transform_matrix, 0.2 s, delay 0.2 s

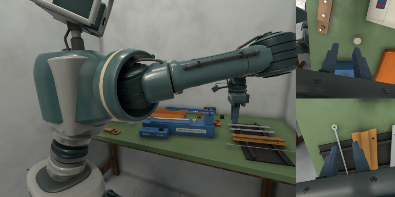R 506 -358 129, -1 0 -100, 93 38 -1, 26. L 348 231 188, 0 1 -100, 99 17 0, 28. Base. Camera -208 -492 391, 73 65 -23, 65 -76 -6
right matrix: -0.379 0.926 -0.008 0.506 0.926 0.379 0.001 -0.358 0.004 -0.007 -1.000 0.129; gripper: 0.026
left matrix: -0.170 0.985 -0.002 0.348 0.985 0.170 0.006 0.231 0.006 -0.001 -1.000 0.188; gripper: 0.028
base: 0.000 0.000 0.000

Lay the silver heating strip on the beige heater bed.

right matrix: -0.367 0.930 -0.002 0.515 0.930 0.367 -0.002 -0.450 -0.001 -0.002 -1.000 0.067
left matrix: -0.170 0.985 -0.002 0.348 0.985 0.170 0.007 0.230 0.007 -0.001 -1.000 0.187
